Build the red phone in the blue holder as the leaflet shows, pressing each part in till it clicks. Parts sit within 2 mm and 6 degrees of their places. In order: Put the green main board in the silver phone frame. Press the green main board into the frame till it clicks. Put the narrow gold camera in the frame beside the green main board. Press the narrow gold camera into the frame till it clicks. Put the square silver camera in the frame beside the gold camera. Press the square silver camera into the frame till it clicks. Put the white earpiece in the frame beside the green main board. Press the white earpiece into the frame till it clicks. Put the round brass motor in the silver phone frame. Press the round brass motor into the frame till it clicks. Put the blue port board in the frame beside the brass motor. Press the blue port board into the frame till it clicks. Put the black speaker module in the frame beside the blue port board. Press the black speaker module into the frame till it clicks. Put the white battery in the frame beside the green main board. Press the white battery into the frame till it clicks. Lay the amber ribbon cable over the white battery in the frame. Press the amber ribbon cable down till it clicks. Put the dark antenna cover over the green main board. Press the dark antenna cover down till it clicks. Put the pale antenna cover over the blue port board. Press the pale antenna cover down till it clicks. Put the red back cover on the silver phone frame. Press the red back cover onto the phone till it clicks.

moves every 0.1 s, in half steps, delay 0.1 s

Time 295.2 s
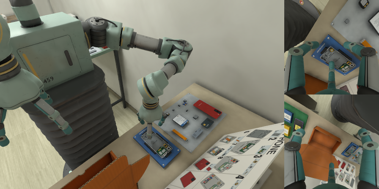C542 R433578314500600500575500566142t500418647i571541647m429541647e373489292 L505642356501600506593497537073t500544647i539477647m461478647e539582413

L505500546513500498500
L502498530
L500498516
hold
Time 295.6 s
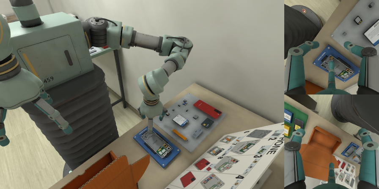C542 R433578314500600500575500566142t500418647i571541647m429541647e373489292 L507642364502599513593493536074t500545647i539477647m461478647e540580417

hold
hold
L497506501
L496514503
L496520503
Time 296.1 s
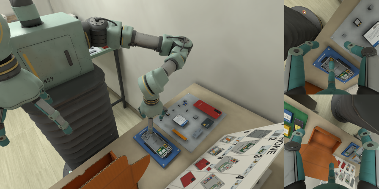C542 R433578314500600500575500566142t500418647i571541647m429541647e373489292 L507643364502599514593493536074t500545647i539477647m461478647e540581417

L498522504
L498526504
L498532508
L499534511m498499501
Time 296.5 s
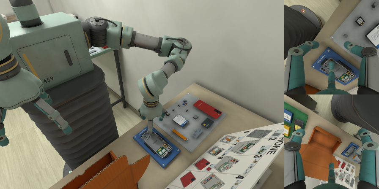C542 R433578314500600500575500566142t500418647i571541647m429541647e373489292 L507645364502599512593493536073t500545647i539477647m463478645e540582417

L500536513m497498503
Lm496498504
Lm495497506
L500518513m493496507
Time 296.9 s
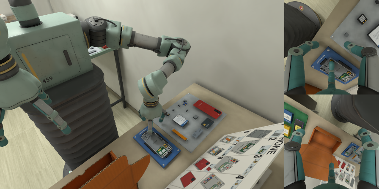C542 R432578314500600500575500566142t500418647i571541647m429541647e374489291 L507646363502600508593495536071t500545647i539477647m465479642e539584420

L499504511m492496507
L497486510m491496507
L497474505m491496506
L498474504m491496504
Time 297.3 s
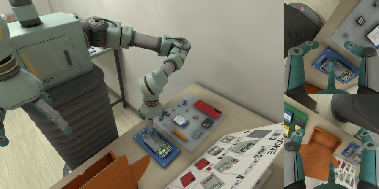C542 R433578314500600500575500566142t500418647i571541647m429541647e374489292 L507644364502599511593494536074t500545647i539477647m461477648e540582419

hold
Lm502501498
Lm505502497
Lm505502497
